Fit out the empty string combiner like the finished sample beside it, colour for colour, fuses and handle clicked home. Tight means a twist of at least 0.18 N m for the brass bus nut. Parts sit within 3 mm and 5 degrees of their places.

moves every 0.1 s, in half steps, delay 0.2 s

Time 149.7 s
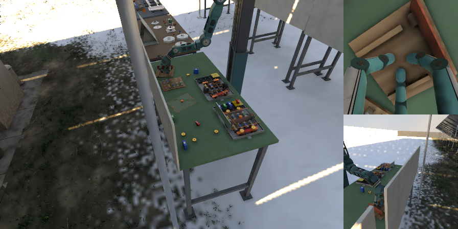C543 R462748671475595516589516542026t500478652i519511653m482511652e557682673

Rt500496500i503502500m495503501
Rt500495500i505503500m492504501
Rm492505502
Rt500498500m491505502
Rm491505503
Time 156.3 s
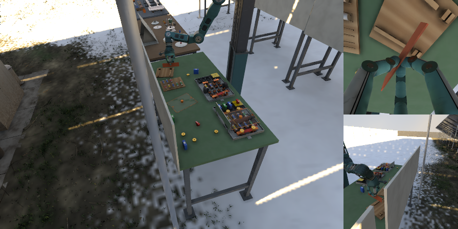C543 R481730671500600501504499600000t500489653i506504651m494504652e547679679

R601496407498490498500
R599498409498490498500
R599498409498488498500
R599498409498488500500
R599496409498490500500
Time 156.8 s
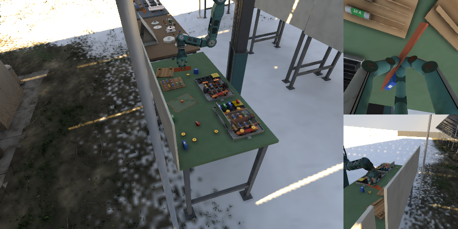C543 R507729647500600501495499600000t500489653i506504651m494504652e570685673

R599496407498490500500
R599498407498490498500
R599498407498490498500
R597498406498490500500
R597498406498490500500
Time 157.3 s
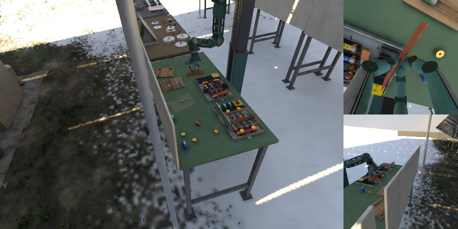C543 R533728623500600501485499599000t500489653i506504651m494504652e584686676

R597498406498492500500
R597496408498494498500
R586496417498494498500
R568498431
R545498455500498500500
